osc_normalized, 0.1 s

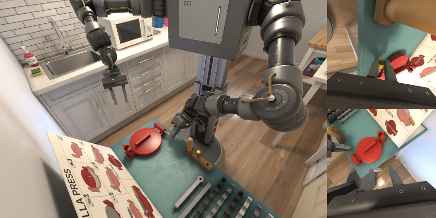R 494 -205 183, 28 41 -87, 82 -57 0, 40. L 433 48 33, 52 -32 -79, 81 -11 58, 16. Base. Camera 796 328 627, -56 -49 -67, -61 79 -7

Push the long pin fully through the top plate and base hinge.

[0.000, 0.000, 0.000, 0.000, 0.000, 0.000, 0.27, -0.005, -0.043, 0.002, 0.000, 0.000, 0.000, 1.00, 0.000, 0.000, 0.000]
